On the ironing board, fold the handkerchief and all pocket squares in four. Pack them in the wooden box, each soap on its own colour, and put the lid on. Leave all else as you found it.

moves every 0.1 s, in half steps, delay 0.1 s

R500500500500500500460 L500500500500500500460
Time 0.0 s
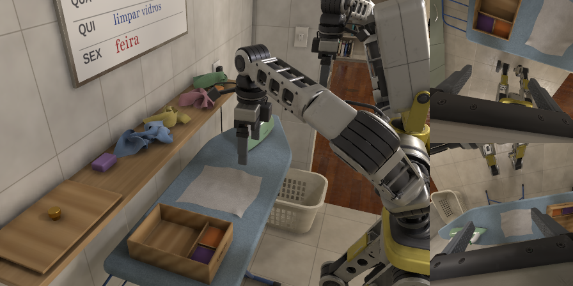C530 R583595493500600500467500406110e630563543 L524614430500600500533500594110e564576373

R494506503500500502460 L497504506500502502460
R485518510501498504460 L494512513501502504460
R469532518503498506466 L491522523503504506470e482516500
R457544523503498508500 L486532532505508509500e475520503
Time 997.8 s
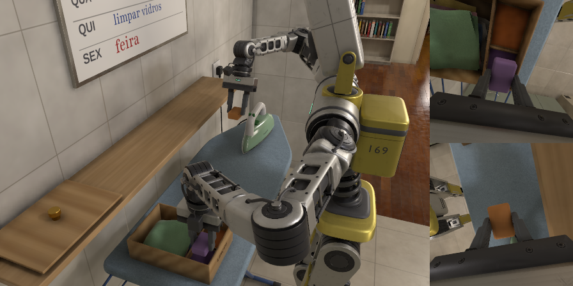C530 R521637530485594469409500541039e585590592 L494676414500600500592500461039e530605353

L498506500
L498508500
L498510500
L498510500
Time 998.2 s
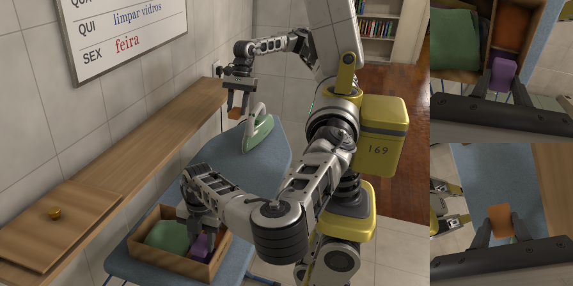C530 R521637531485594469409500542039e585590593 L494677414500600500592500461039e529605354

L498510500
L500510500502500500500
L500512500
L500512500
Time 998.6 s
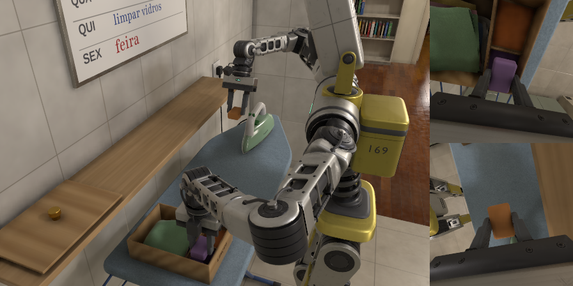C530 R521637531485594469409500542039e585590593 L493679414500600501592500461039e529605354

L500510500
L500510500
L500510500
L500510500
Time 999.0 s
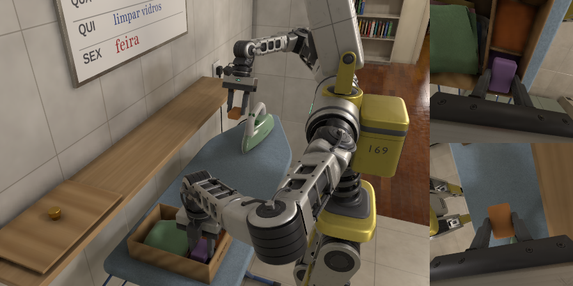C530 R521637531485594469409500542039e585590593 L493682414500600501592500461039e528606354

L500510500e496508499
L500510502e496510499
L500510500
L500510500
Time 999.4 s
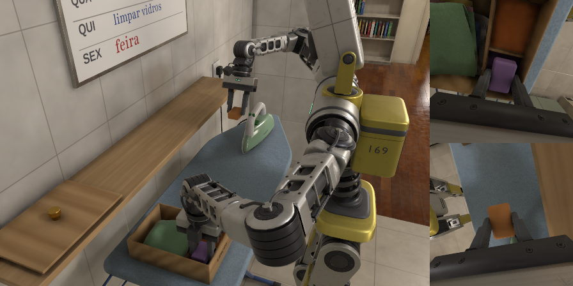C530 R521637531485594469409500542039e585590593 L493684414500600501592500461039e528607355

L500508500
hold
L500502500
hold
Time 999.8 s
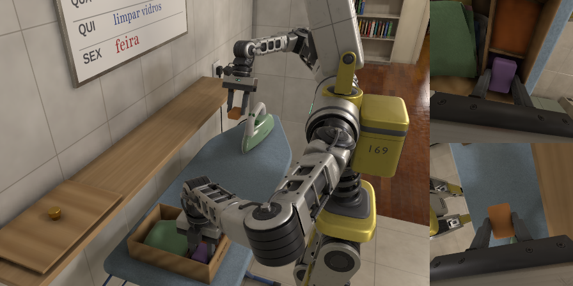C530 R521637531485594469409500542039e585590593 L493686414500600501592500461039e527607355

hold
hold
L502500500500500500510
L502500500500500500505
L500500500
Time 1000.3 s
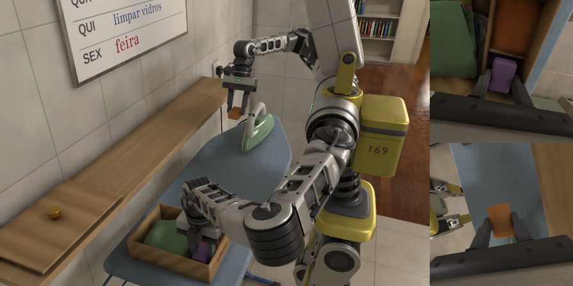C530 R521637531485594469409500542039e585590593 L493686414500600501592500461048e527607355

L500500500500500500497
hold
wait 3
L500492500
R501500496 L500480500
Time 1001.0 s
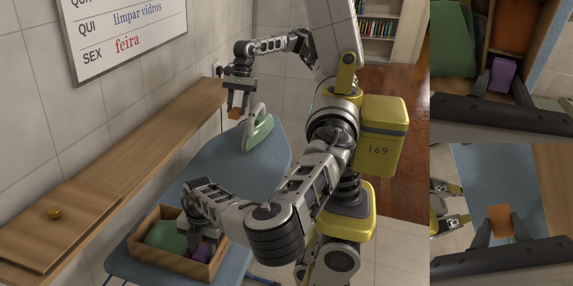C530 R521637531485594469409500542039e585590593 L493686414500600501592500461043e527607355

R501500492 L500466500498500500500
R500502486 L500452500
R497506479500498498500 L498442498500492502500
R496508471 L495438493500482502500
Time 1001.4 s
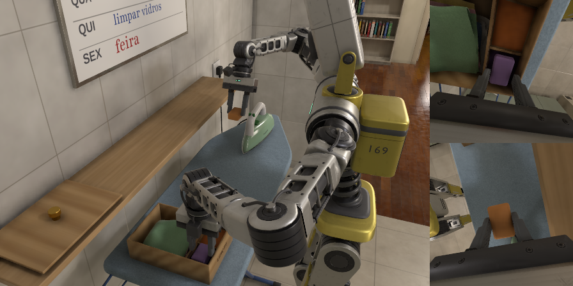C530 R521637529485594469409500542039e584590592 L493679414500600500592500461043e529606354

R495510463 L491440489502476502500
R494512457 L488442484501470504500
R492514453 L484444482501468504500
R490514450 L482448482501466504500
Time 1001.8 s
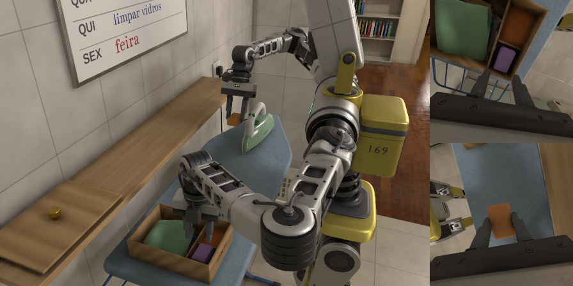C530 R520639521487594469409501541039e578589590 L492665412497600500597503478043e533606352

R490514450 L482450482503466504500
R492512453500498502500e463488475 L482452484503466504500
R492512455 L480454485502466502500
R492510457 L479454487502468502500
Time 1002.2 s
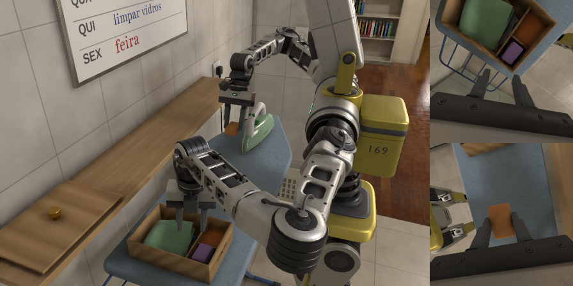C530 R517643511486594469408500540039e569587585 L488654408494600501600506503043e535606350

R492512457 L478456487503470504500
R492510455 L478458487503470504500
R492510453500498500500 L476460487502470502500
R492510455 L473460488502470502500
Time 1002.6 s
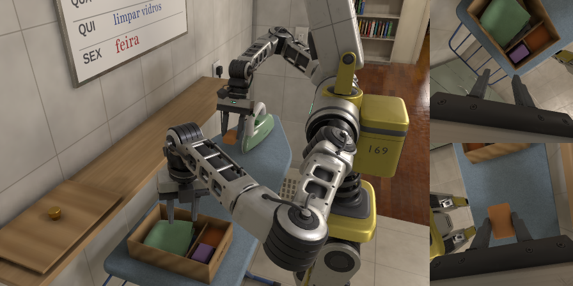C530 R516645501486594469408500540039e561586579 L483644405491600502596508527043e534605351

R492510455 L473462488503470504500
R492510455 L473466488503470504500
R492512453e467494461 L471468488503470504500
R490512452e469494462 L469470490502472502500
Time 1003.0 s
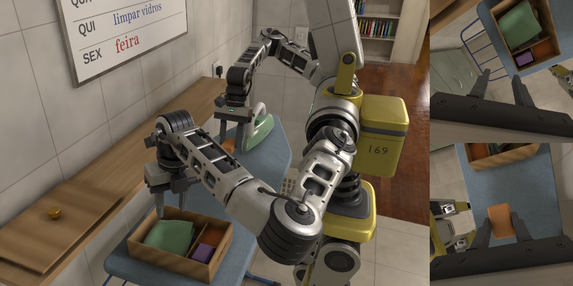C530 R514647491487594469408500539039e553586572 L477636403488599502587509549043e532603352

R490512452e469498460 L469470490502472502500
R492514453e471502460 L469472490503470504500
R494514453500498500500e473502460 L467474492503470504500e489482509
R492514453 L463476491503470504500
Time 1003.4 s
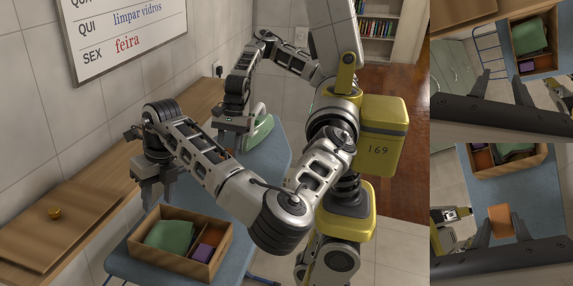C530 R512650480487594469408500539039e546585563 L470630400486599501574510567043e529600354

R492514453 L461476493503470504500
R492516453 L460478495503470504500
R492516451 L458478495503470504500
R492516451 L456478494505470505500
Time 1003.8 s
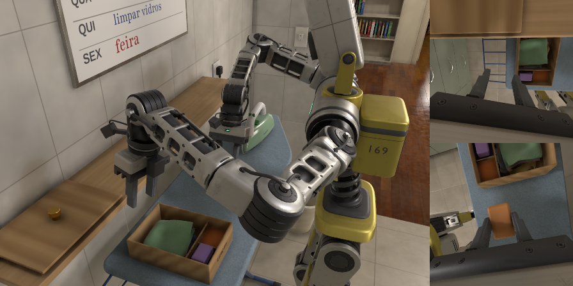C530 R510654470487594469408500538039e540586553 L462624399483598500556510582043e525596357

R492518451 L454480496505470505500
R490520450 L452484496503470504500
R490520450 L450488495503470504500
R489520448 L448490495503470504500
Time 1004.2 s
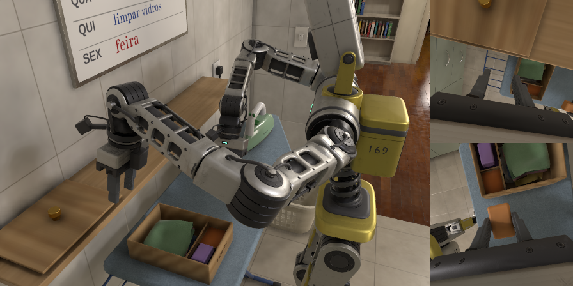C530 R508658459487594469408500538039e535589543 L452620398480598499535508593043e520592362

R489524446 L446492495505468505500
R487526442 L442494496505468507500e476480531
R486528440 L438496498505470507500
R486530440 L434496497505470505500
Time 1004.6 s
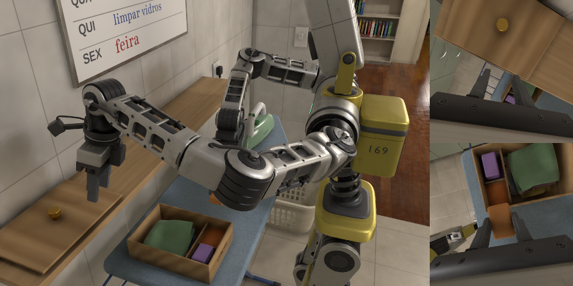C530 R505663447487594469408500538039e532593531 L440618397477597498512505599043e514589369

R485534448 L434502495503472504500
R487538458 L438506496503478504500
R492534471 L450510493504484503500
R496528481 L465512493502488502500
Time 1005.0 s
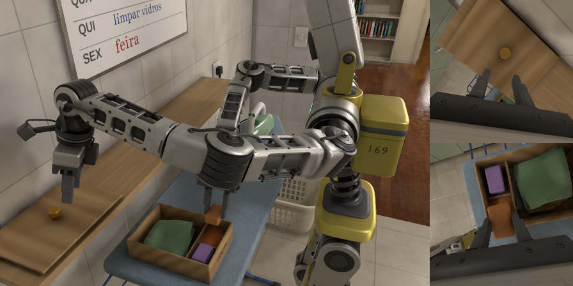C530 R502671435487594469408500538039e530600518 L426619397475597496491502600043e506586380

R497518492 L478510495
R498508498 L490504499500498500500
hold
hold
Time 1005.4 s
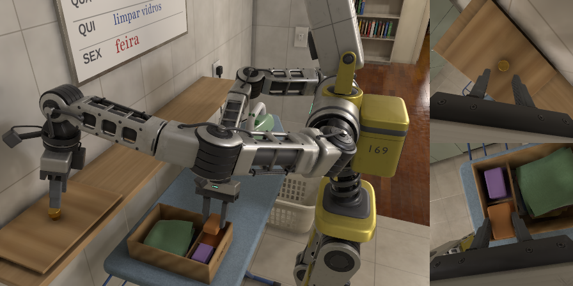C530 R501675433487594469408500538039e530603515 L421621396475597496486500599043e503587386

hold
R500500500
R500502500
R500504500
R500508500
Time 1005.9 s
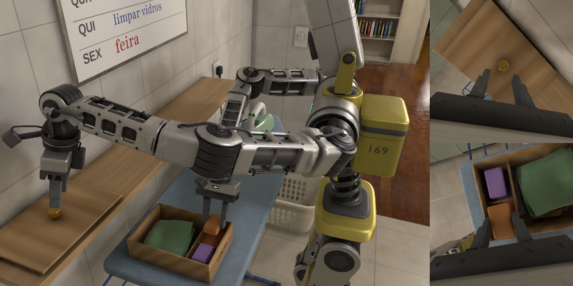C530 R501675433487594469408500538039e530603515 L421621396475597496486500599043e503587386

R500510500
R502510502
R502510502500502500500
R500510500
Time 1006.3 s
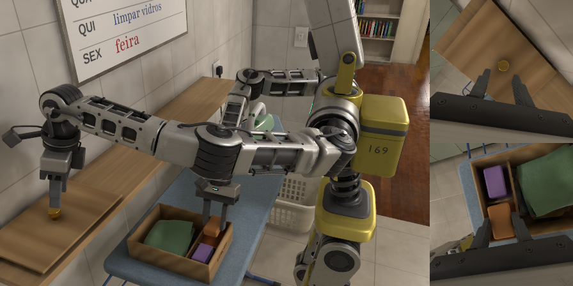C530 R501677433487594469408500538039e530604515 L421620396475597496486500599043e503587386

R500510500
R500510500
R500512500
R500512500
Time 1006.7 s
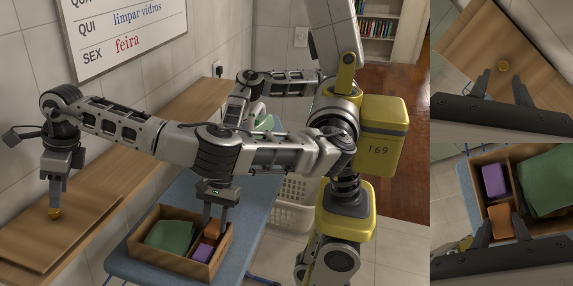C530 R501680433487594469408500539039e530605515 L421620396475597496486500599043e503587386

R500510500
R500510500
R500510500e498512502
R500510500e501520506
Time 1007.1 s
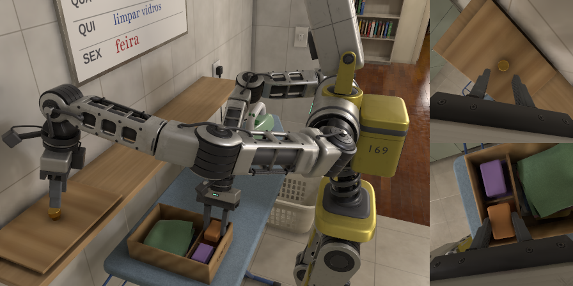C530 R501682433487594469408500539039e530606515 L421620396475597496486500599043e503587386

R500510502e499518504
R500510502
R500508500
R500506498
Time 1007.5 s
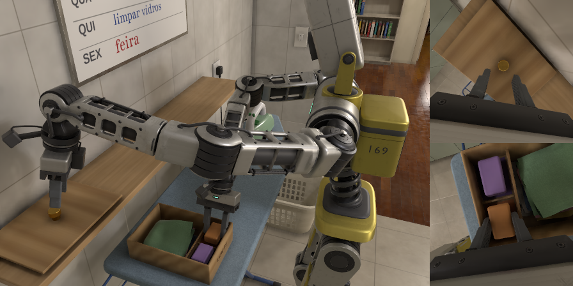C530 R501684433487594469408500539039e530610515 L421621396475597496486500599043e503587386

hold
R500502500
hold
hold
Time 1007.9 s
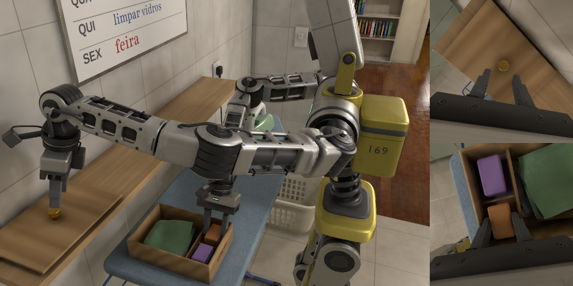C530 R501685433487594469408500539039e530610515 L421620396475597496486500599043e503587386

hold
R500500500500500500510
R500500500500500500505
hold
hold
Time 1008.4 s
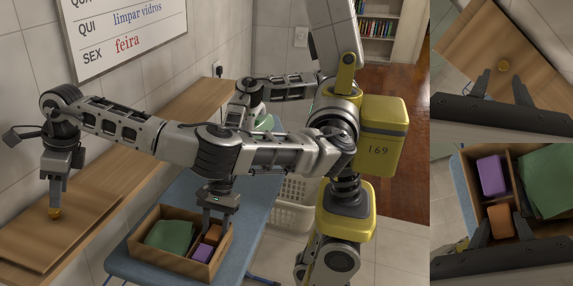C530 R501685433487594469408500539044e530610515 L421620396475597496486500599043e503587386

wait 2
R500492500
R500478502 L498502500
R501464504 L496506499
R503452508498498500500 L494508499
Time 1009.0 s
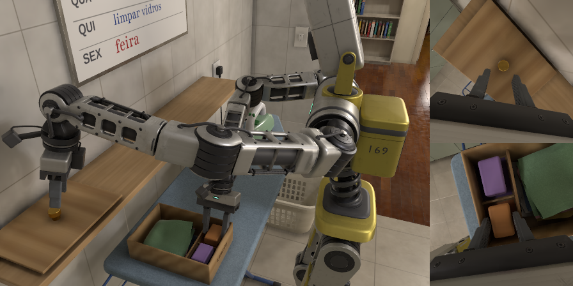C530 R501683433487594469408500539044e530609515 L420621396475597496486500599043e503587386

R508446519 L494510499502500502500
R514444534 L494512499
R520450547 L494512499500500500500
R525458558 L494510499
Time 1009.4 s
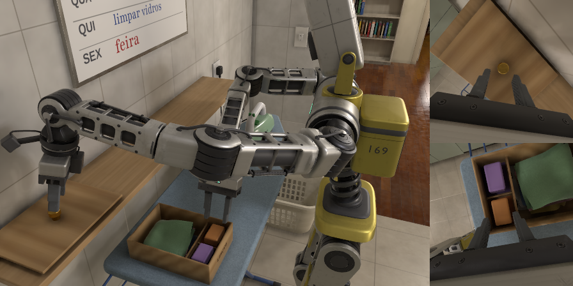C530 R503672437487594468408500538044e530602522 L419623395474596497486500599043e502588386

R526466562 L496510501
R526474562502500500500 L496510499
R526480562 L496508499
R526484564 L496506499
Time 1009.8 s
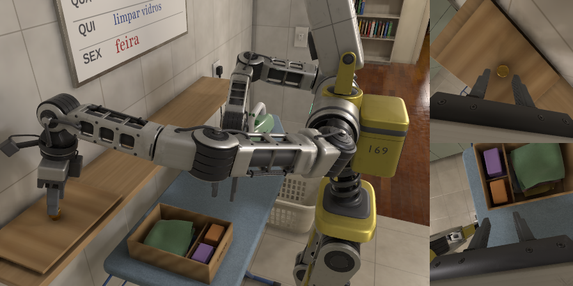C530 R509664450486594468408500538044e532595536 L418625395474597496486500599043e502589387

R527486568 L498506500
R529488568502500498500 L498508500
R529490568 L498508498
R529490568502500498500e532486561 L498506500
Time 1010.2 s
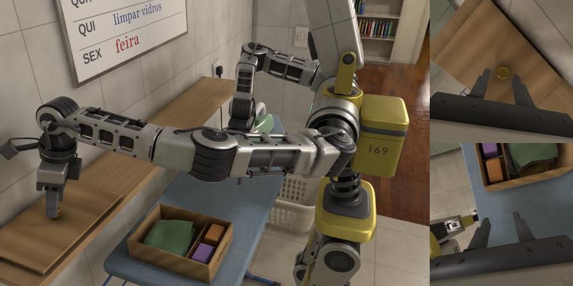C530 R515661465487594469408500538044e537591550 L418627395474597496486500599043e501590387

R529492568e537484559 L498504500
R529494568502500498500 L498506500
R527494568 L498506500
R528494566502500498500 L498506500
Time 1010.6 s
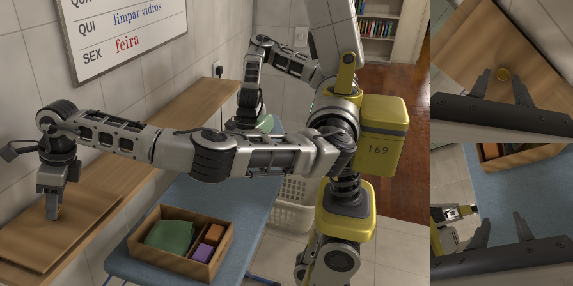C530 R522659480487594470408500539044e545589564 L417628395474597496486500599043e501590388

R530494566 L498504500
R529496568502500498500 L500504500
R529496568504500499500 L500506500
R529496568e564498547 L498506498
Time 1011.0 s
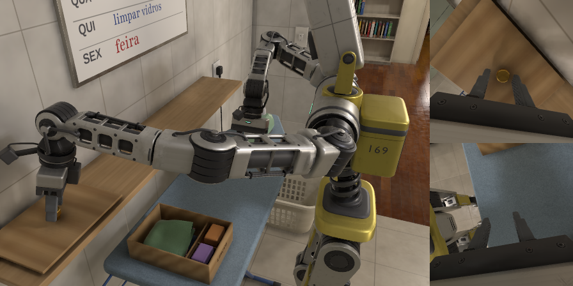C530 R528658494488595471408500539044e557589577 L417629395474597496486500599043e501591388

R528498566502500498500 L498506500
R530500566502500498500 L500506502
R529500568 L498506500
R527500568502500498500 L498506498
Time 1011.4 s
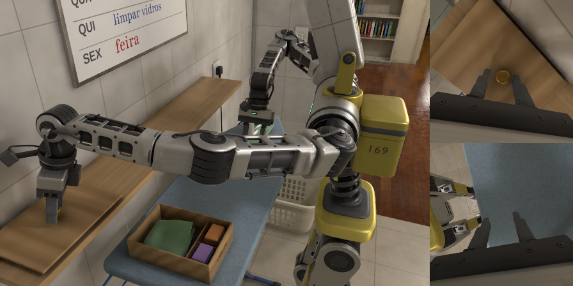C530 R535657509488595472408500539044e572591588 L417630395474597496486500599043e501592388

R527502568504500499500 L498506500
R529502568504500499500 L498506500
R528500566 L498506500
R524500562502500498500 L498504500
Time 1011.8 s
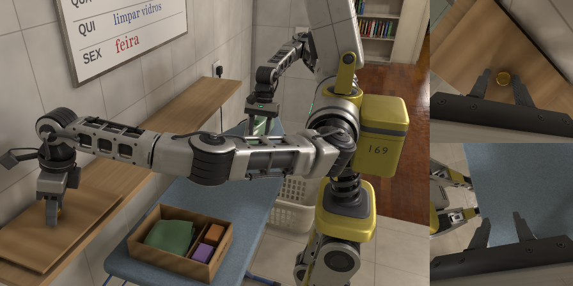C530 R541657524489596474408500539044e591596595 L416632395474597496486500599043e501592388

R521500551 L498504500
R515500538502500498500 L500504500
R509500523 L500504500
R503500510
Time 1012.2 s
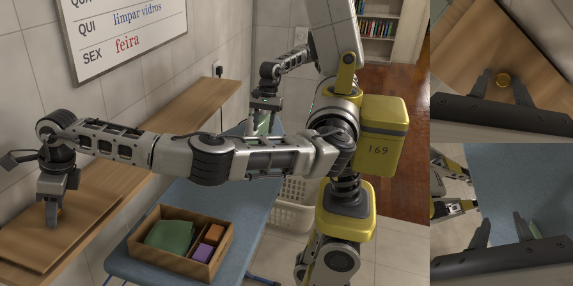C530 R546657535490596475408500539044e606600597 L416633395474597496486500599043e500593388

hold
hold
hold
L500500500500500500460
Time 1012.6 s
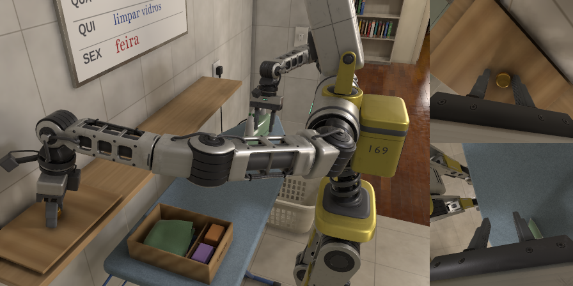C530 R547657537490596475408500538044e607601597 L416633395474597496486500599043e500593388

L500500500500500500460
L500500498500500500474
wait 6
L500500500
hold
hold
L502488500
L504478499
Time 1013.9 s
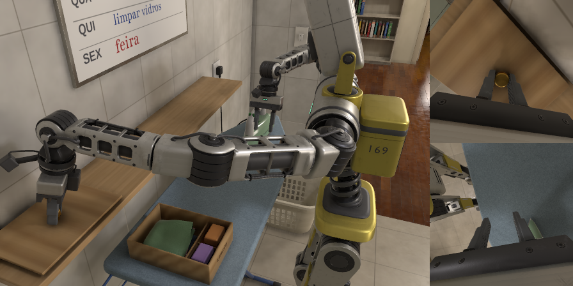C530 R547657537490596475408500539044e607601597 L416633395474597496486500599025e500593388

L510468499
L516462498500502500500
L531466496500508500500e521482466
L543474496500514500500e533486448
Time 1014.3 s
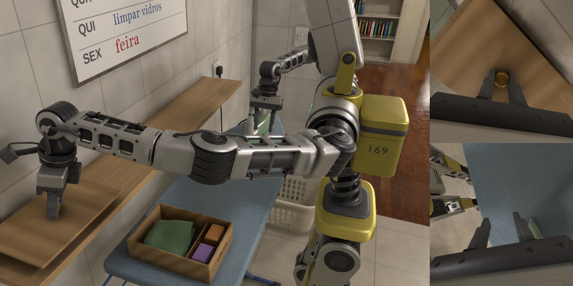C530 R546657537490596475408500539044e607601597 L418627394474597496486500599025e502590386

L555484495500516500500
L561488498500518500500
L557490499500520500500
L552494501500522500500
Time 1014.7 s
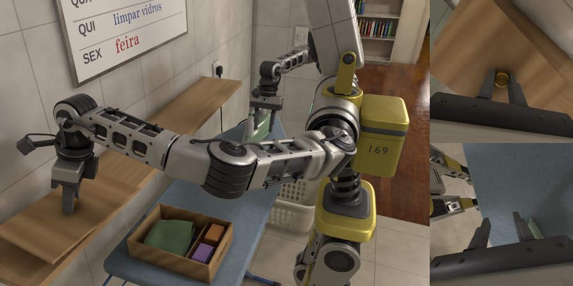C530 R546657536490596475408500539044e607601597 L429623394474596499498500600025e510590373

L548496504500524500500
L546498506500524498500
L543498508500524498500
L543498508502526500500
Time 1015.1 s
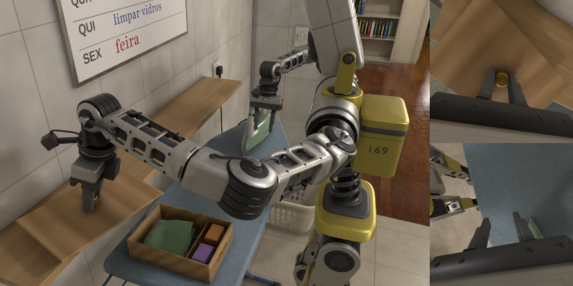C530 R546657537490596475408500539044e607601597 L440623394474597504515500599025e517593365

L543496510502526500500
L541498509500526500500
L541498511498526500500
L541498513500526500500
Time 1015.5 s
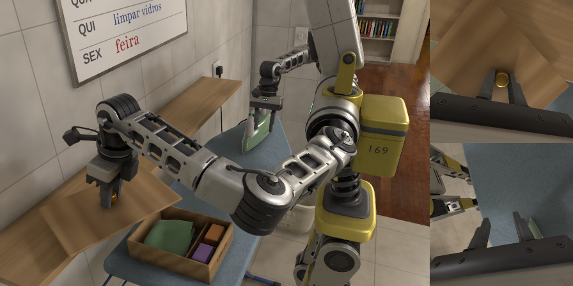C530 R547657536490596475408500539044e607601597 L449623396475596509535500594025e522595360

L541498513500528498500
L541498511500528498500
L541498513500526500500
L541498513500526500500
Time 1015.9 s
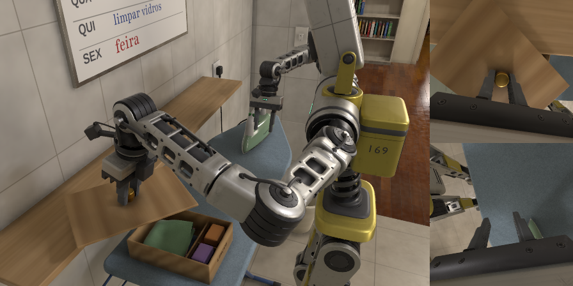C530 R546657537490596475408500539044e607601597 L458623398478597514553500585025e526598356

L541498513500526500500
L541500513500526500500
L540500515500526500500
L541502513500526500500
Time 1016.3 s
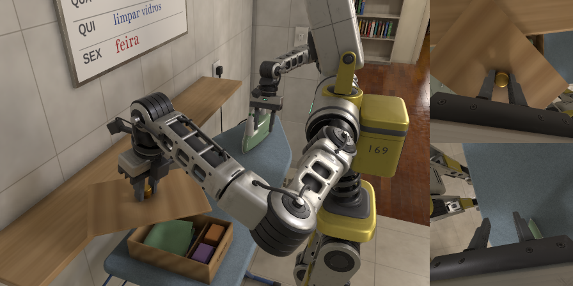C530 R546657537490596475408500539044e607601597 L467623401481597518569500572025e530600353

L540502515500528498500
L540504515500528498500
L540504517500526500500
L540504517500526500500
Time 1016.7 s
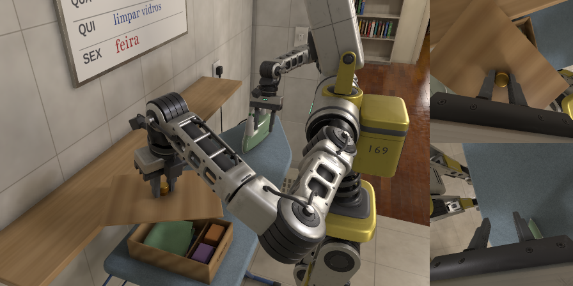C530 R546657537490596475408500539044e607601597 L474623404485597521581500558025e533602352

L538506519500526500500
L536508519500524500500
L532508518502524500500
L532510520502522500500
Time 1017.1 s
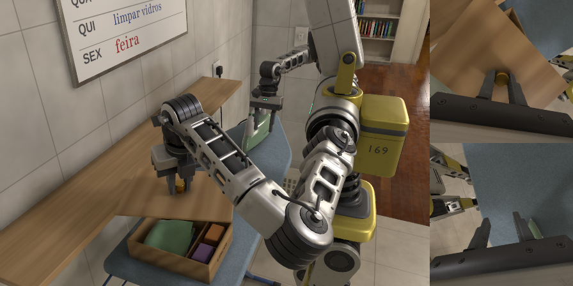C530 R546657537490596475408500539044e607601597 L484625408490597523592500540025e536604350

L531520524500520498500
L529530524500518498500
L527540524500516500500
L525548523500516500500
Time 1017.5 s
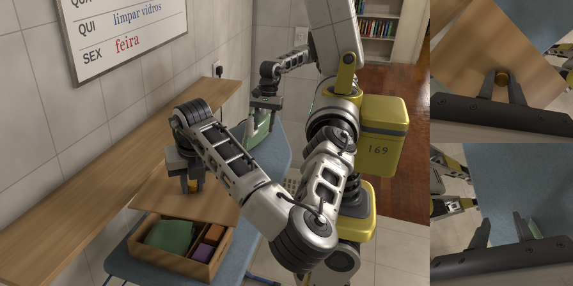C530 R546657537490596475408500539044e607601597 L491630413494597525597500524025e538605349

L519550523500514500500
L511548522500510500500
L503548521
L497550520
